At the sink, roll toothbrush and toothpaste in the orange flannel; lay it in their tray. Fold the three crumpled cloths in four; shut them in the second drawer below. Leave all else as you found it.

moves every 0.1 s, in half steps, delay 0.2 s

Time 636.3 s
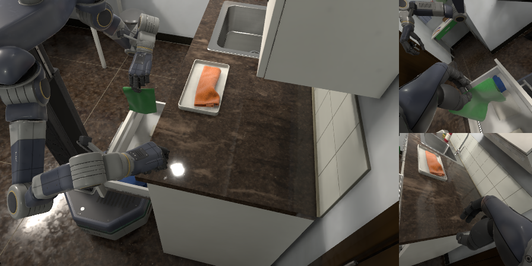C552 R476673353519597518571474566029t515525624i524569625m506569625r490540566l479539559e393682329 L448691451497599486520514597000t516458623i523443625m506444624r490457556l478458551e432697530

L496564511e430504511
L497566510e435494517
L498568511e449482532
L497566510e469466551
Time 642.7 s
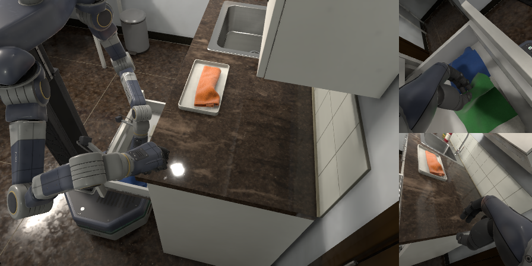C552 R476673353519597518571474566029t515525624i524569625m506569625r490540566l479539559e393682329 L441773424504598518520481596000t516458623i523443625m506444624r490457556l478458551e418709511

L497512492512500496500
L496508495508500497500
L497504500504500499500
hold
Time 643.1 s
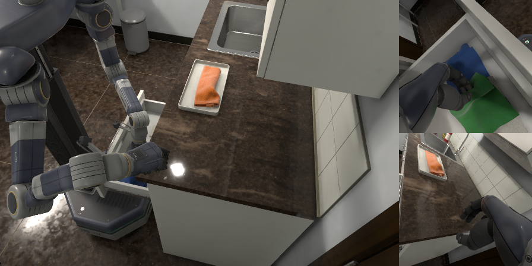C552 R476673353519597518571474566029t515525624i524569625m506569625r490540566l479539559e393682329 L440776422506596527520472594000t516458623i523443625m506444624r490457556l478458551e411711500

hold
hold
hold
L500494497497498500500
L500488493497494500500
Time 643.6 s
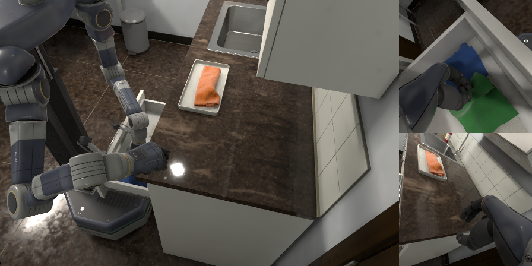C552 R476673353519597518571474566029t515525624i524569625m506569625r490540566l479539559e393682329 L440777422506596529520471594000t516458623i523443625m506444624r490457556l478458551e409712498

L501486492496492501500
L500486490496492501500
L500488490497492500500
L499490488498492501500
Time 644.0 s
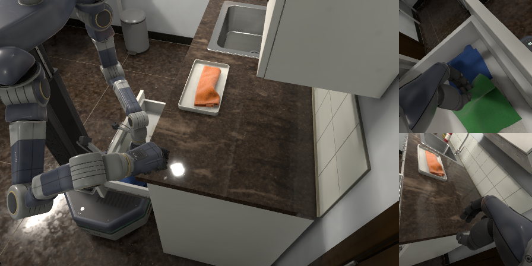C552 R476673353519597518571474566029t515525624i524569625m506569625r490540566l479539559e393682329 L441775420504596527516473595000t516458623i523443625m506444624r490457556l478458551e409712498

L502496489500492500500
L502502489503492498500
L500506490506492498500
L500508490507494500500
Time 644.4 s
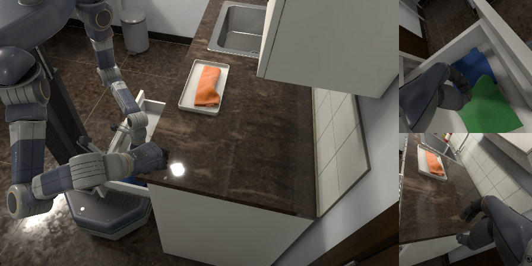C552 R476673353519597518571474566029t515525624i524569625m506569625r490540566l479539559e393682329 L441773417503596527510473596000t516458623i523443625m506444624r490457556l478458551e405712494

L500506490507496500500
L500504493506496498500
L499502498
L498500501500500500500
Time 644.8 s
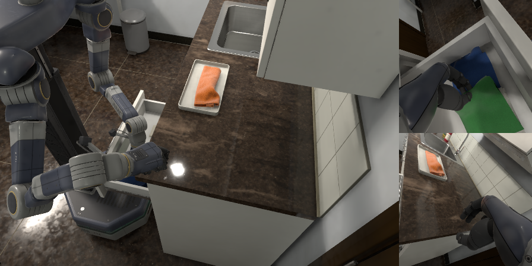C552 R476673353519597518571474566029t515525624i524569625m506569625r490540566l479539559e393682329 L441775415502595532505468595000t516458623i523443625m506444624r490457556l478458551e399711484

hold
hold
L498502501502500499500
L499506498503500500500
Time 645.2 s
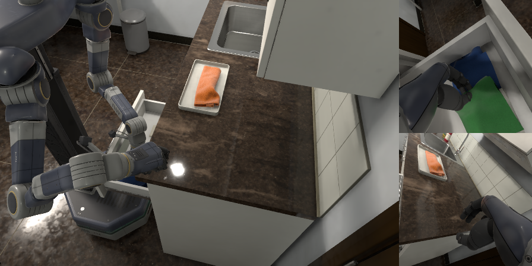C552 R476673353519597518571474566029t515525624i524569625m506569625r490540566l479539559e393682329 L441775415502595532505467594000t516458623i523443625m506444624r490457556l478458551e398710483

L499508498504500499500
L499508498504500499500
L499506498504500499500
L499506498504500499500
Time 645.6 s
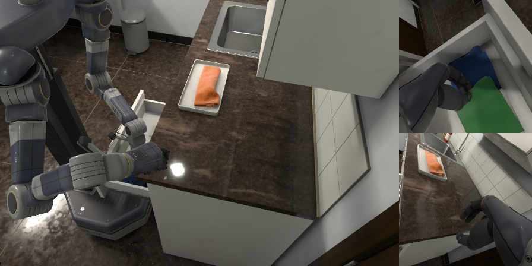C552 R476673353519597518571474566029t515525624i524569625m506569625r490540566l479539559e393682329 L441777414502594535505465593000t516458623i523443625m506444624r490457556l478458551e397710480

hold
hold
hold
hold
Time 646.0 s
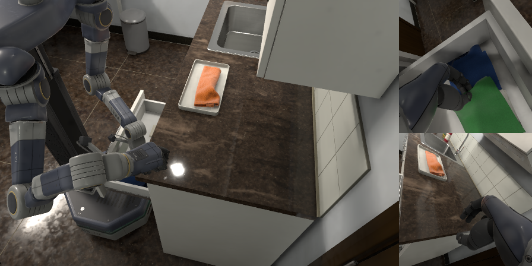C552 R476673353519597518571474566029t515525624i524569625m506569625r490540566l479539559e393682329 L441778414502593537505463593000t516458623i523443625m506444624r490457556l478458551e396709477

hold
L498500504
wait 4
L500498503t501487495i499508497m499507497l500500501
L499498506498500501500t500495498i500504498m500503499r500502503l500500503
L499498506t499505501i500498500m500498501r500501505l501502507
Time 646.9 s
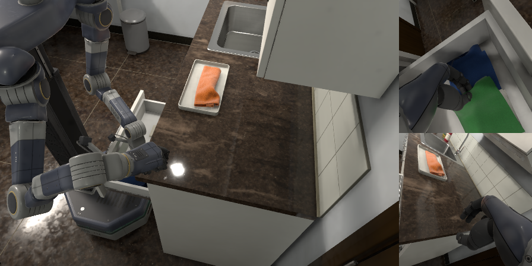C552 R476673353519597518571474566029t515525624i524569625m506569625r490540566l479539559e393682329 L441778414502593537505463593000t516458623i523443625m506444624r490457556l478458551e396709478

L499496506497500500500t499509502i500495501m500495501r500502506l501502504
L499494506494500499500t499512502i500492501m500492501l500501503
L499494506t500508501i500496500m500495500r500500502l500500502e513504523
L499488506496500501500t500505500i500496500m500496500r500500502e511504521
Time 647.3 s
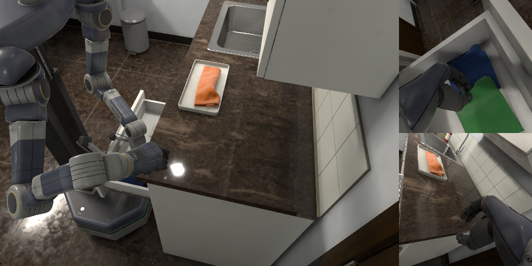C552 R476673353519597518571474566029t515525624i524569625m506569625r490540566l479539559e393682329 L441777415502593536505464593005t515462624i523442625m506442625r490459561l479460556e397710479

L499482506494500502500i500498500r500500502l500500502
L498476504493500500500t500502500i500497500m500497500r500500502
L497468502492500499500t500503500i500497500m500497500r500500502
L498464504491500502500l501501501
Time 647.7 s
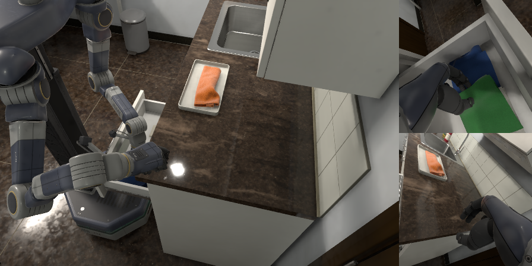C552 R476674353519597518571474566029t515525624i524569625m506569625r490540566l479539559e393682329 L441775415502595533505467594020t515471625i523436626m506436625r490459564l478460558e399711484

L498464507491498502500i500499500m500499500
L498462511490496500500
L499460516487496500500
L498458527484492499500e594480600
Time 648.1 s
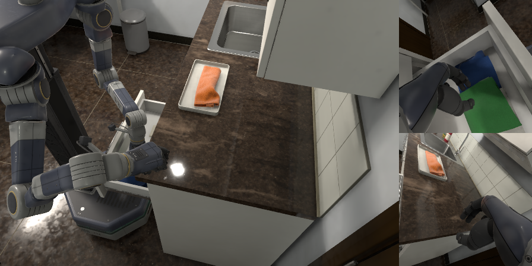C552 R476673353519597518571474566029t515525624i524569625m506569625r490540566l479539559e393682329 L441768416501596526504474596025t515473625i523433626m506433625r490459566l479461559e404712492

L495456536482488499500t500499500i500501500m500501500
L493454543482486499500
L492454546482486499500
L493456550482484499500
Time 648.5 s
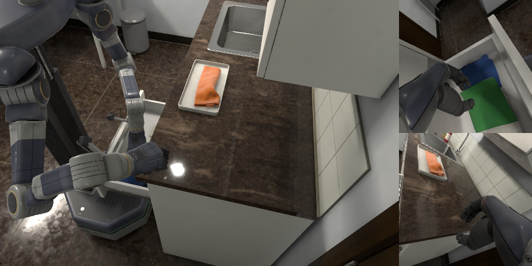C552 R476673353519597518571474566029t515525624i524569625m506569625r490540566l479539559e393682329 L441758420501599515498485599025t515473625i523433626m506433625r490459566l479461560e422707513

L493458550483484501500
L495462546484484499500
L494466542484486499500t500499500i500501500m500501500e473460561
L494472535487490500500e479464549
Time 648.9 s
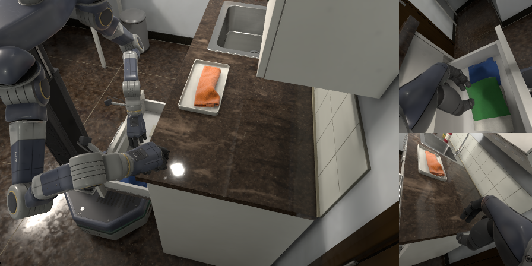C552 R476673353519597518571474566029t515525624i524569625m506569625r490540566l479539559e393682329 L440748430501600501487499599024t515472625i523434626m506434625r490459566l479461560e427697533

L497480525492492499500e516458538
L498490514e530470520
Le516488505
hold
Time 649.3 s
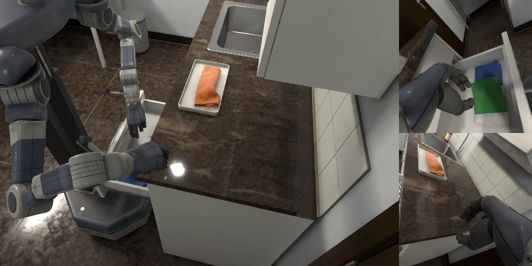C552 R476673353519597518571474566029t515525624i524569625m506569625r490540566l479539559e393682329 L439742438502600492478509597022t515472625i523435626m506435625r490459566l479461560e424688545

hold
R484504495502512499500t501502500i500499500 L500488503t500501500i500499500m500499500
R472510486502522499500t501501500 L504478505501502502500
R469510486500524497500m500499500 L504476505501504502500
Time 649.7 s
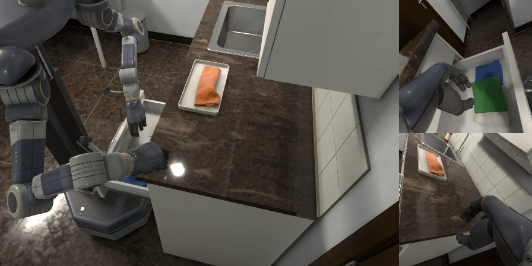C552 R476673353519597518571474566029t515525624i524569625m506569625r490540566l479539559e393682329 L439742438502600491477509597022t515472625i523435626m506435625r490459566l479461560e426686545

R473510488500522497500t500501500m500500501 L502478506502504499500t500501500i500499500m500499500
R474510489500520497500i500499500m500499500 L502478506502504499500
R473510488500520497500 L505478506t500501500m500499500
R470512487502520499500m500499500 L505476506500502500500
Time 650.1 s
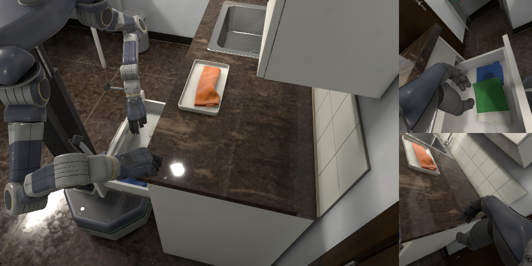C552 R470676350524596515580472553028t515526624i524568625m506569625r490540566l479539559e386688334 L440737439502600492480508598024t515473625i523434626m506434625r490459566l479461560e429684546

R469512489502522499500 L505474506500504500500t500501500i500499500m500499500
R469514489500524497500i500499500m500499500 L505472506
R466514488500522497500t500501500 L504474509503502500500t500501500
R466514488500522500500m500499500e473524541 L504472509503502500500
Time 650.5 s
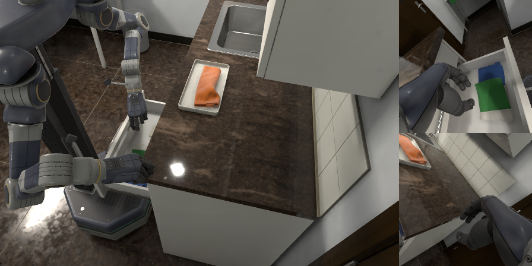C552 R465678347527596512586470541026t515526624i524567625m506568625r490540566l479539559e379694341 L441733440501600493481507598025t515473625i523433626m506433625r490459566l479461560e433681547

R466516488500522500500e477524545 L506472508500504500500t500501500i500499500m500499500
R466516491500522497500i500499500m500499500e492532556 L506474508500504500500e511486504
R463516491500522497500e508538570 L506472508t500501500i500499500m500499500e511490504
R452522489500526497500t500505499i500498499m500497499r500500499e520542593 L511464512t500501500m500499500e515478506
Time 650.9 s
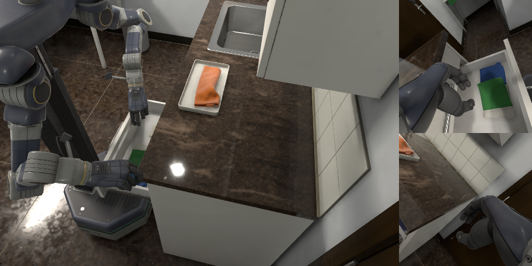C552 R457682344531595507592469523024t515527624i523567625m506567625r490540566l479539559e374700351 L443726442501600494484506599027t515474625i523432626m506432625r490459566l479461560e436677549

R440530488500528497500t500502500i500498500m500498500r500501500e531540613 L514454515500502500500t500502500i500498500m500498500e518468511
R440534493502524499500t500505499i500498500m500498499r500500499e538530609 L516454518
R441534502500516500500t499500500m500499500r499500500e537516595 L517454519500500500500t500502500i500498500m500498500
R444536510500506500500t500503499m500498499r500500499e534508580 L521454521500498500500
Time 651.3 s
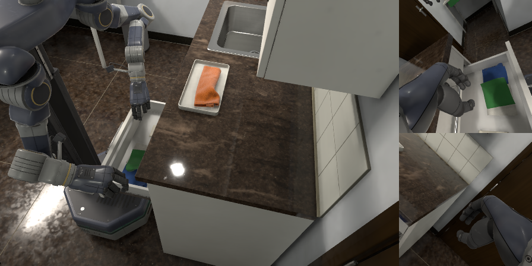C552 R447687341534594501594466504019t515530624i523565625m506565625r490540566l479539559e378709372 L445718444501600494485506599030t515475625i523431626m506430625r490459566l479461560e439672551

R445538517t500500501i500499501m500499501r500500501e531502570 L525452523t500502500i500498500m500499500
R444540525501496502500t500503500i500498500m500499500r500500499e528496569 L528450527500498500500m500499500
R443542531500494503500t500500501m500499501r500500501e524492567 L528450527499496498500t500502500i500498500m500498500
R448540534498492501500t500503499i500497499m500498499r500500499e518490559 L527456525
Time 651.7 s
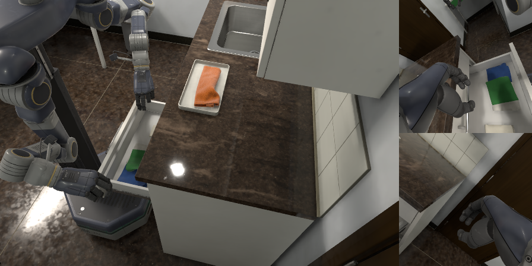C552 R435696343535594499594465497016t515532624i523564625m506563625r490540566l479539559e386712392 L450707449501600494485506599034t515477624i523429626m506429625r490459566l479461560e440662555

R453538534500494500500t500499500i501500500m500499500r500500501e507490552 L524462525498498501500
R456538534501494502500t500501500i500499500r500501500e490488553 L525464523498496501500t501502500i500499500m500499500
R450542540501492502500t500505499i500498499m500498499r500500499l500500499e475482559 L528460524499496498500
R446544544500490500500t500499500i499500500m501500500r500500499l500499500e472478562 L528458527499496498500t500502500i500498500m500498500
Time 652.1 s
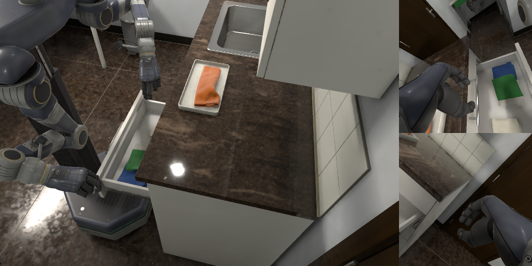C552 R424705350535594500594465501012t515534624i524561625m506562625r490540566l479539559e390710406 L457697455501600493483507598037t514479624i523427626m506427625r490459566l479461560e437653559

R447544543500492500500t500505498i499497499m500497499r500500499l500500499e475476559 L528460527i500499500m500499500
R453540541501492502500t500498501i500502501m500501501r500500501l500500501e474474555 L527464525500496500500t500502500i500498500m500498500
R461536538501492502500t500504499i500499500m500499500r500500499l500501500e468472550 L524470522500496500500
R467532533500492500500t500497501i501501501m500501501r500500501l500500501e463472544 L521474517497498500500t500502500i500498500m500498500
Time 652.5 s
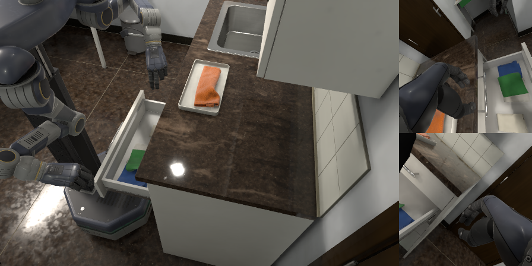C552 R413714360535594502593465507010t515535623i523560625m507561624r490540565l479539559e384705420 L463688460502600492480508598041t515481624i524425626m506425626r490459566l479461560e432649562

R475524527500494500500t500502500i500498500m500498500r500500499l501500500e464476535 L514480512497498500500
R482516519501496502500t500498501i500499500m500499500r500500501e473480523 L509486508500498500500
Rt500502499i500498499m500498499e486490511
Rt500499500i500499500m500499500
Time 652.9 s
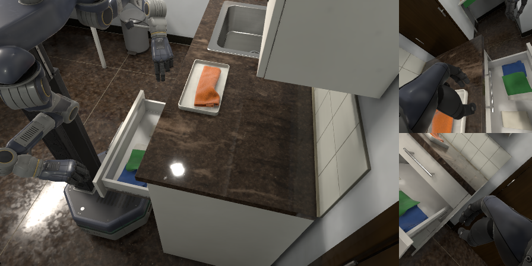C552 R406721368534594504593465512009t515536624i524560625m506560625r490540566l479539560e377699430 L468683464502600491478509597044t515483624i524423626m507423626r490459566l479461560e430648563

R499500498t500503500i500498500m500498500r500500499
Rt501509498i499496499m500496499r500500497l500500498 L499498498
Rt501515495i499493497m499494497l500500497
Rt499496501i500502501m500501501r500500501l500500501
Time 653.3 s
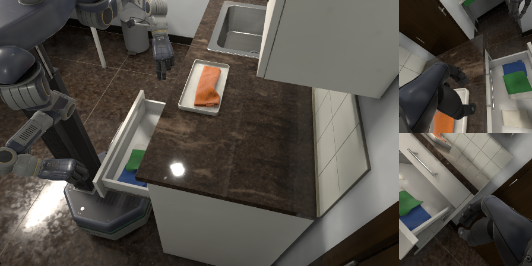C552 R405722369534594505593466513006t515536624i523558625m506558625r490540566l479539559e375698431 L469682465502600491478509597045t515483624i524423626m507423626r490459566l479461560e430647563

R499500498l500500502 L498498497
R499500496
Rt500496501 L498500497
Rm500501500
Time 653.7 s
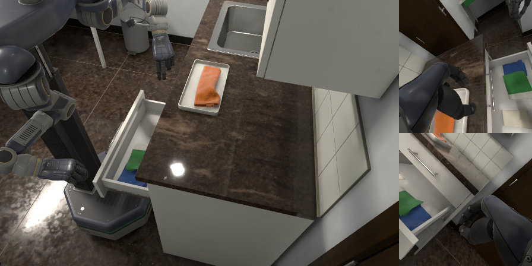C552 R405722369534594505593466513003t515539623i523557625m506557625r490540565l479539559e375698431 L469682465502600491477509597045t515483624i524423626m507423626r490459566l479461560e430647563

hold
R498502501t500501500i500499500m500499500
R492508506499500498500m500499500
R485516514500502497500
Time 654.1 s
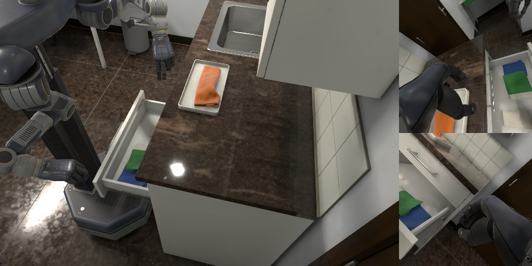C552 R405722368534594505593466513008t515535624i523558626m506558625r490540566l479539560e375698431 L469682465502600491478509597045t515483624i524423626m507423626r490459566l479461560e430647563

R479526521e511484524
R473534528500504497500t500501500i500499500m500499500e518482527
R471540532501504494500t501504499i500497499m500498499
R471544535501504494500t500501500i500498500m500499500
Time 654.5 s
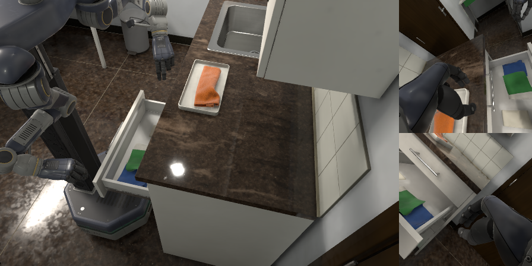C552 R402726371535594505593465512006t515536624i523557626m506557625r490540566l479539560e376696434 L469682465502600491478509597045t515483624i524423626m507423626r490459566l479461560e430647563

R470546536501504494500t500502499i500498499m500499499
R471550537500504493500t500500501i500499500m500499500
R475550537501504492500t500503500i500495500m500496500
R478550534501504492500i501496501
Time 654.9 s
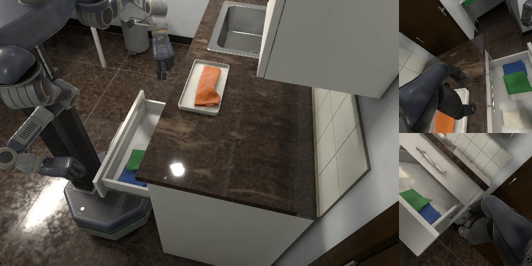C552 R396735379539592504592461509002t515538624i523555625m506556625r490540566l479539560e378691440 L469682465502600491478509597045t515483624i524423626m507423626r490459566l479461560e430647563

R483548531500504493500t500504500m500496500
R490546530501504494500t501507498i499496498m500497499l500500499
R498544527501502492500t502519493i497490496m499492496r500500497l500500498
R503544523502502489500t503526488i496487494m499488493l501500497
